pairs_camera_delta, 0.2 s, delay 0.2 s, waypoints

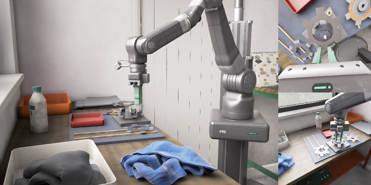R -3 37 1115, 2 99 16, 27 -16 95, 18. Camera 312, -1 -99 -16

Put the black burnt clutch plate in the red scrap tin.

position x=-90 y=+2 z=-16 rotation rx=+0.2 ry=+11.1 rz=+2.0 grip=-18
